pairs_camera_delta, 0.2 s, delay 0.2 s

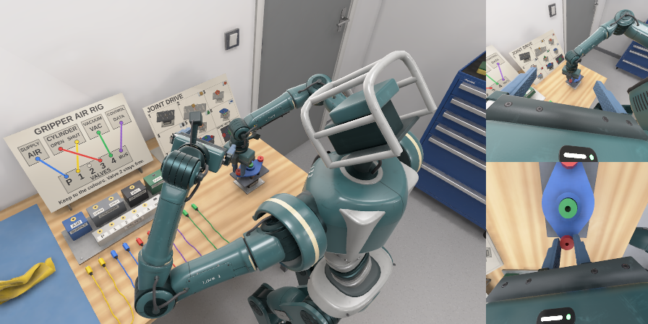R -15 34 1237, -1 70 72, 83 41 -38, 25. L -83 -53 797, 16 -32 93, 93 36 -3, 110. Base. Camera 1818, 2 -70 -71

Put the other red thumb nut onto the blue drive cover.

R: position x=+0 y=+1 z=+1 rotation rx=+0.7 ry=-35.6 rz=-36.6 grip=+15 | L: position x=+0 y=+0 z=+0 | base forward=+0 left=+0 turn_left=+0.0
